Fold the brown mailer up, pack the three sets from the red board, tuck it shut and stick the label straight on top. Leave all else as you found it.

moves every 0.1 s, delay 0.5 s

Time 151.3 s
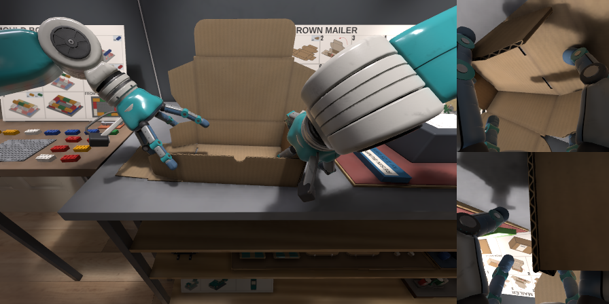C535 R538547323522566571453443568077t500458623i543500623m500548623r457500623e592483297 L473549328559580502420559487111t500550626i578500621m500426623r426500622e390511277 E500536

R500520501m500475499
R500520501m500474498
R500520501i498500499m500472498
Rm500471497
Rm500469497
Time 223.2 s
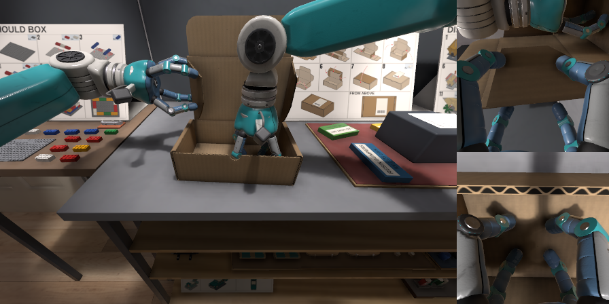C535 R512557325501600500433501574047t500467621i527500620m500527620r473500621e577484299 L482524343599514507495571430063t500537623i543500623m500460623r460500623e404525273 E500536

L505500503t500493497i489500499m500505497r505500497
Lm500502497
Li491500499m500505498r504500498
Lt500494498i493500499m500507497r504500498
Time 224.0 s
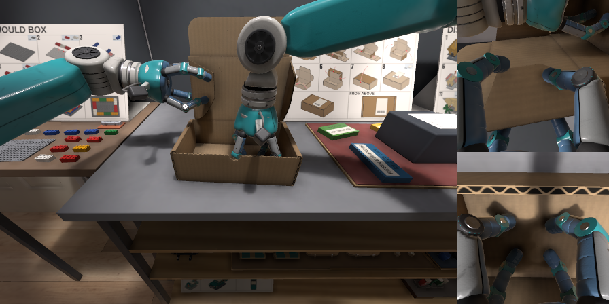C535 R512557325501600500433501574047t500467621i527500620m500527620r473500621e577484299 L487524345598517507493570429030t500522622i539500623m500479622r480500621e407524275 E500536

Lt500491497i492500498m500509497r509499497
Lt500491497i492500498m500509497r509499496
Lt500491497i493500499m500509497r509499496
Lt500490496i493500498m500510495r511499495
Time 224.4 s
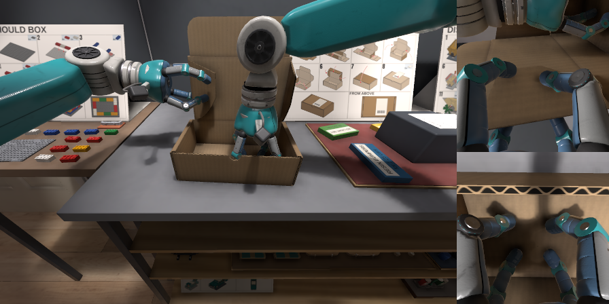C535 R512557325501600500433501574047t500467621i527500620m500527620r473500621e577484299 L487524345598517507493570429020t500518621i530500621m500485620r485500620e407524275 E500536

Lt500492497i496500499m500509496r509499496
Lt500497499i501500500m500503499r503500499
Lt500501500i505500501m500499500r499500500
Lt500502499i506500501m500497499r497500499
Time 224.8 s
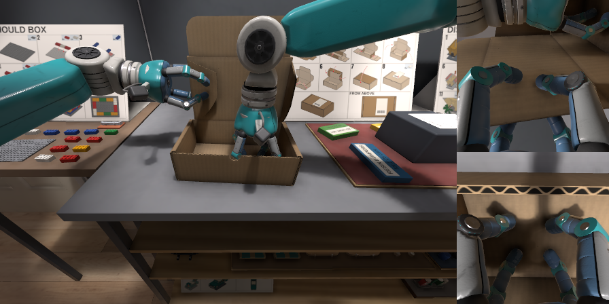C535 R512557325501600500433501574047t500467621i527500620m500527620r473500621e577484299 L487525345598517507493570429011t500513621i522500619m500489619r489500619e407524275 E500536

Lt500503499i506500501m500496499r496500499
Lt500504500i505500501m500496500r496500500
Lt500503500i501500500m500496500
Lt500503500i498500500
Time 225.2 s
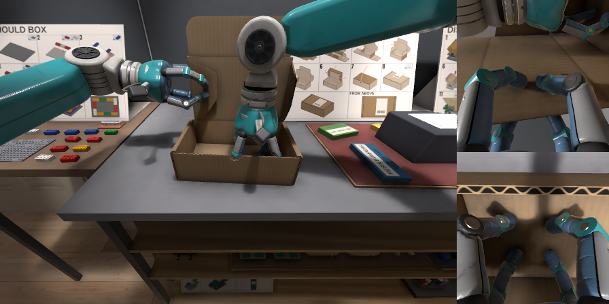C535 R512557325501600500433501574047t500467621i527500620m500527620r473500621e577484299 L487524345598517507493570429012t500514622i519500619m500489620r489500620e407524275 E500536

Li495500499m500498500r499500500
Li494500499m500500501
L499501502t500507501i500500501m500493502r494500501
L491501501t500516502i511500503m500485503r484500503
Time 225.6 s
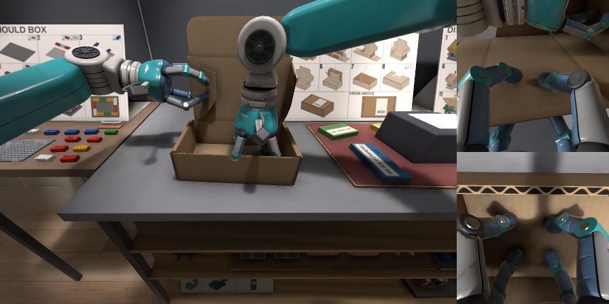C535 R512557325501600500433501574047t500467621i527500620m500527620r473500621e577484299 L487524345598517507493570429020t500518621i525500620m500485620r484500619e407524275 E500536

L481500499t500513502i514500504m500484503r483500503
L473499499t500507501i515500503m500489501r488500502
L470500498i511500502
L465500498i505500501
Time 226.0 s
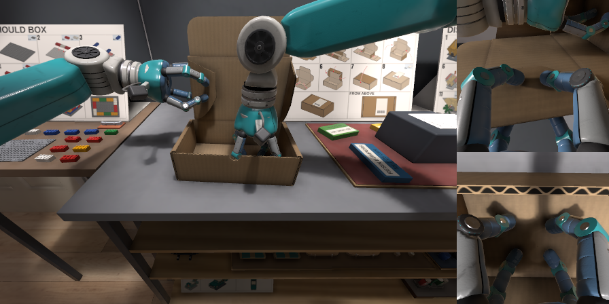C535 R512557325501600500433501574047t500467621i527500620m500527620r473500621e577484299 L487524345598517507493570429026t500521621i522500619m500482621r482500620e407524275 E500536

L463500498i498500500
L475500499i495500499
hold
Lm500499501
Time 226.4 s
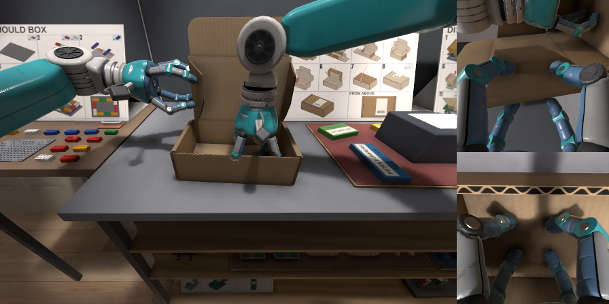C535 R512557325501600500433501574047t500467621i527500620m500527620r473500621e577484299 L477524344598517507493570429053t500534623i538500624m500467623r467500623e401524272 E500536

hold
L500500502
hold
L500500502
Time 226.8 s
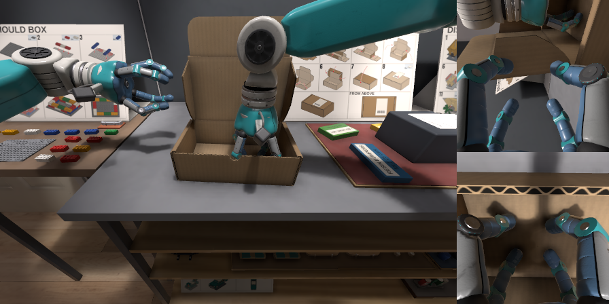C535 R512557325501600500433501574047t500467621i527500620m500527620r473500621e577484299 L466525343598517507493570429054t500534623i535500623m500467623r466500623e396524269 E500536

L500500503
hold
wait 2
E491499
E467496
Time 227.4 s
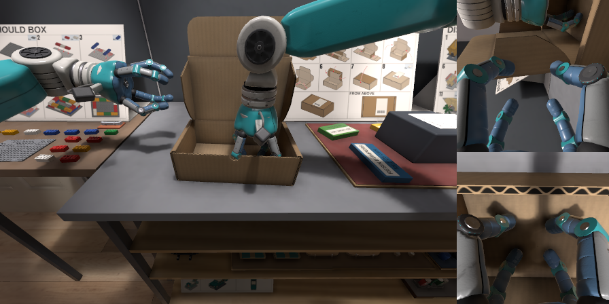C535 R512557325501600500433501574047t500467621i527500620m500527620r473500621e577484299 L466524343598517507493570429055t500534623i534500623m500466624r466500623e396523270 E500536

E434493
E405489
E390488
E396488
E421491
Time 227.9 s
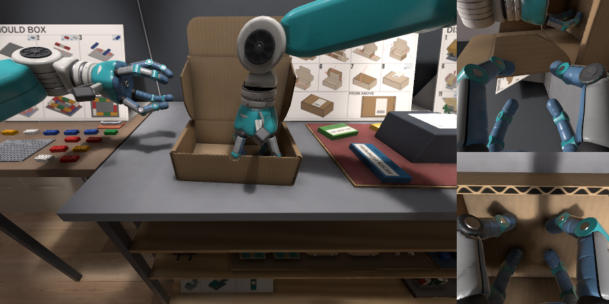C535 R510557325501600500432501573047t500467621i527500620m500527620r473500621e575484301 L464524342598517509494570429055t500534623i534500623m500466624r466500623e395523268 E499535

hold
hold
hold
hold
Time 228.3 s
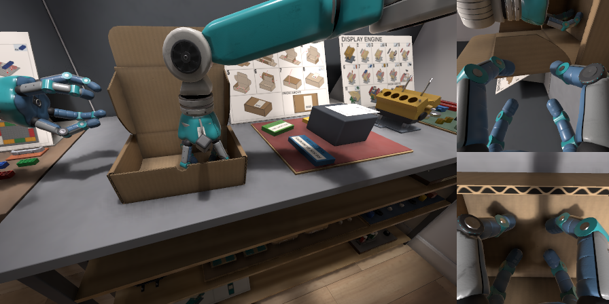C533 R474558321501600500409501542047t500467621i527500620m500527620r473500621e543485324 L424525320587517546522570432055t500534623i534500623m500466624r466500623e389524225 E477533

hold
hold
hold
R502508500 L504502493495500504500
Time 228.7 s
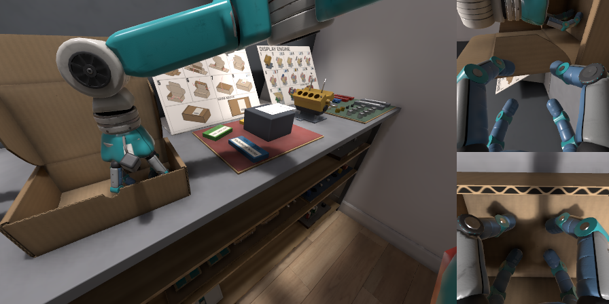C531 R455559314501600500403501523047t500467621i527500620m500527620r473500621e523485330 L407526303576517563535570438055t500534623i534500623m500466624r466500623e392525202 E465532

R502496499 L509504485491500508500
R503477498 L512504481489501510500e486491478
R504456496500501501500t500499501i505500501m500505501r495500501 L513503480489501510500
R508447493i503500501m500502501 L513503479489500510500
R513449489 L512504479489500510500
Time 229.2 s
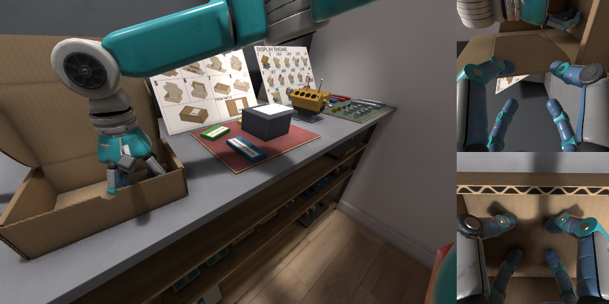C531 R455558313501600500402501522047t500467621i527500621m500527621r473500621e522485330 L408526301575520563534569436055t500534623i534500623m500466624r466500623e391524200 E465531

R524459485e519475510 L512504480489501510500
R535470485e525479511 L512504482490501509500
R544482497 L508502489494500506500
R547490512
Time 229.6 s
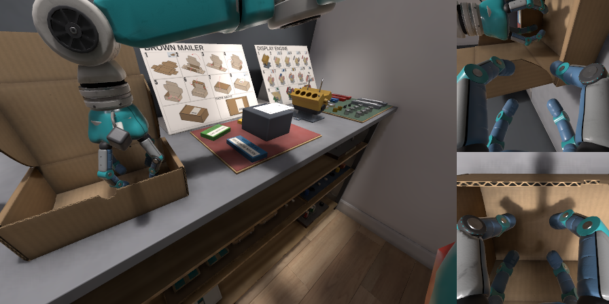C531 R457543312500600500403500523054t500466623i534500623m500534623r466500623e525477333 L413529292571541557524562425055t500534623i534500623m500466624r466500623e386520191 E465531

R548494521499501500500
R548495524500503500500
R545496524500508500500
R541497523500513499500t500496500i504500500m500504500r496500500
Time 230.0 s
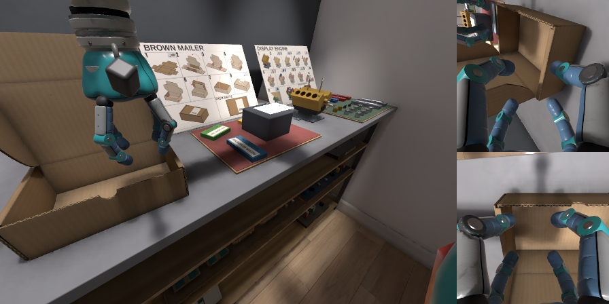C531 R471530308500600501403500523054t500466623i535500623m500534623r466500623e537468338 L417531285565557551517554418055t500534623i534500623m500466624r466500623e382516187 E465531

R534498520500517499500t500487500i512500500m500513500r487500500
R527499516500518500500t500480500i520500500m500521500r480500500e529493496 L500499499
R522499513500518500500t500482500i518500500m500518500r482500500
R519499512500518500500
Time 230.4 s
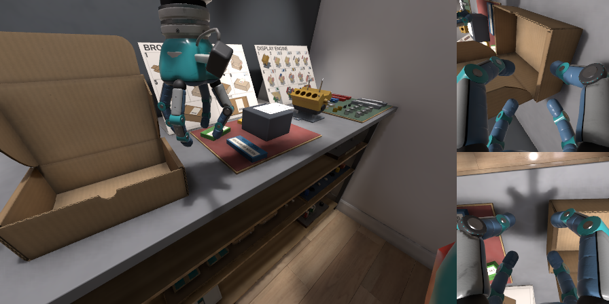C531 R491528318499600500404499528054t500466623i535500623m500534623r466500623e559465341 L417531285565557550517554417055t500534623i534500623m500466624r466500623e382516187 E465531

R518499511500519500500
R517500510500519500500
R515499510500519500500m500501500
R514499510500518500500
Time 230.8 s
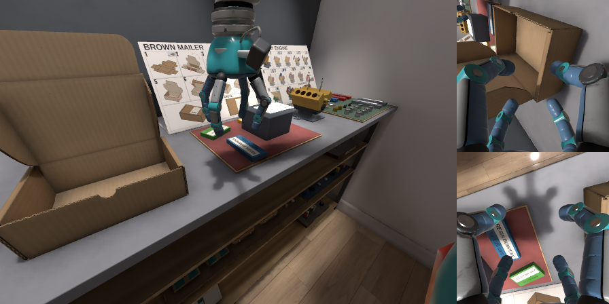C531 R502527325500600500413500549085t500450623i548500624m500549624r451500623e571462341 L417530285565557550517554417055t500534623i534500623m500466624r466500623e382515187 E465531

R514499509500518500500
R514499509500518500500
R513499509500519500500
R514500509500519500500
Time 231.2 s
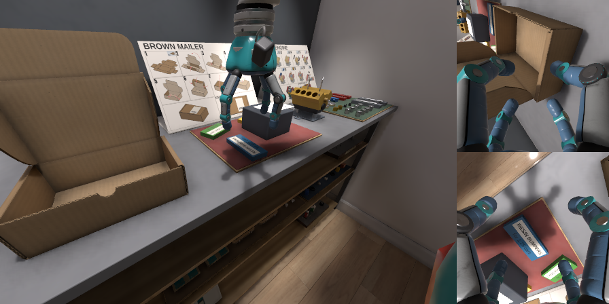C531 R510527330500600500432500574099t500443623i556500623m500556623r444500623e582461338 L417530285565557550517554417055t500534623i534500623m500466624r466500623e382515187 E465531

R514500509500518499500
R514499509500518499500
R514499509501519500500
R514499509501519500500
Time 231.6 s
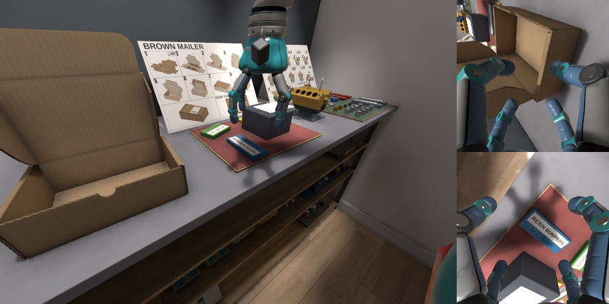C531 R516527334499600500455500589099t500443623i556500623m500556623r444500623e588460336 L417530285565557550517554417055t500534623i534500623m500466624r466500623e382515187 E465531

R514499509500518500500e510495495
R514499509500518500500e509495495
R514500509500518500500e511494494
R514501509500518500500e511498494
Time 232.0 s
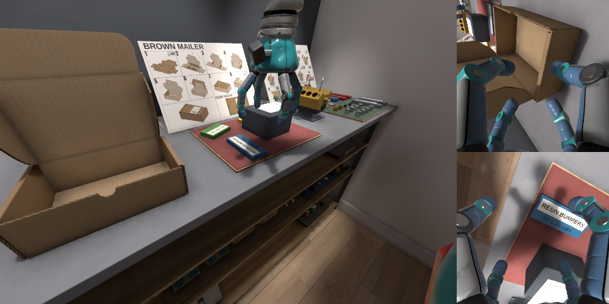C532 R521528339500600500482500598099t500443623i556500623m500556623r444500623e593459334 L417530285565557550517554417055t500534623i534500623m500466624r466500623e382515187 E465531

R514498510500519500500e510498494
R514498509500519500500
R514499509500518500500
R513500508501517500500
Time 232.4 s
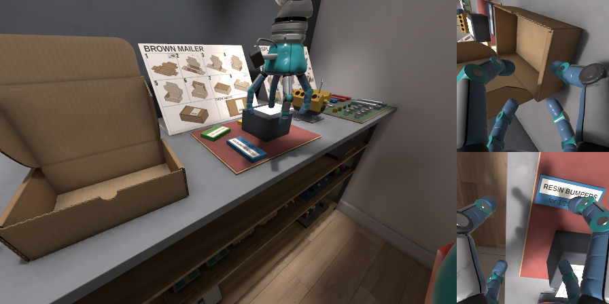C531 R527529343500600500509500600099t500443623i556500623m500556623r444500623e597458332 L417531285565557550517554417055t500534623i534500623m500466624r466500623e382516187 E465531

R508499505501511500500
hold
hold
hold
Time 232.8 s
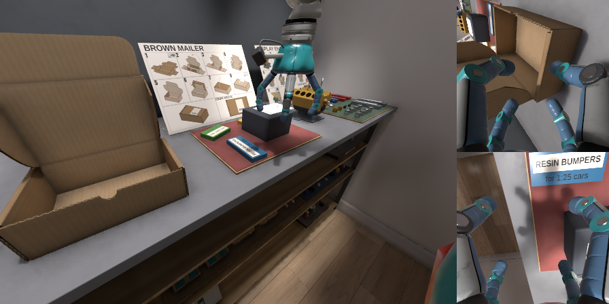C531 R533529347500600499536500593099t500443623i556500623m500556623r444500623e601457329 L417531285565557550517554417055t500534623i534500623m500466624r466500623e382516187 E465531

hold
R501499499 L501499499
R502498498 L502498498
L502497498
L502497498
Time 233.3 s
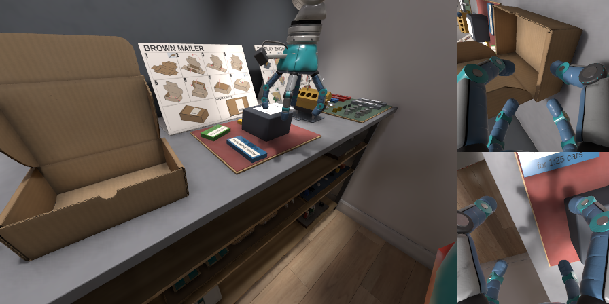C531 R535529349500600500545500589099t500443623i556500623m500556623r444500623e603457328 L417531285565557550517554417055t500534623i534500623m500466624r466500623e382516187 E465531

hold
hold
L500499500
B500500504
B500500517
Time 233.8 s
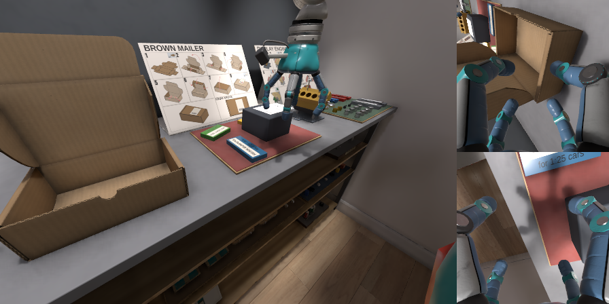C531 R535529348500600500545500589099t500443623i556500623m500556623r444500623e603457328 L417531285565557550517554417055t500534623i534500623m500466624r466500623e382516187 E465531

B500500536
L500499498 B500501549
R499498500 B500502552
R499499500 B500503547
B500505532
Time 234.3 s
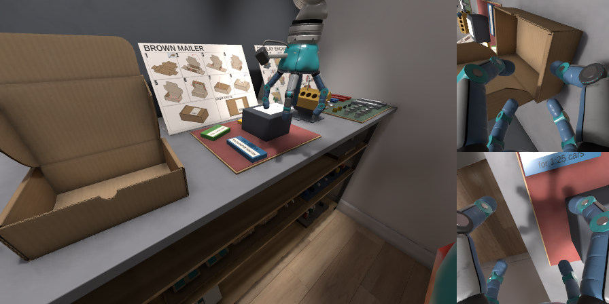C531 R535529348500600500545500589099t500443623i556500623m500556623r444500623e603457328 L417531285565557550517554417055t500534623i534500623m500466624r466500623e382516187 E465531

hold
R502499499
hold
R501498499
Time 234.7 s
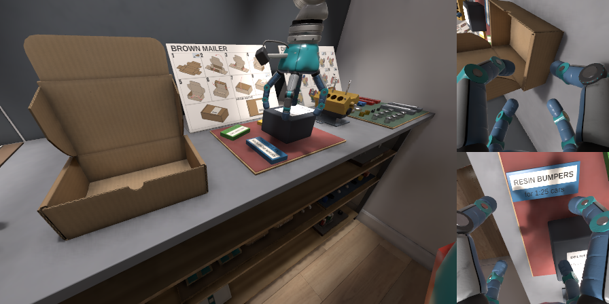C531 R535529348500600500545500589099t500443623i556500623m500556623r444500623e601457329 L417531285565557550517554417055t500534623i534500623m500466624r466500623e383516185 E465531

hold
hold
hold
R494501497500496500500 L509502507498504505500t500498500i498500500m500503499r501500500 B500500500
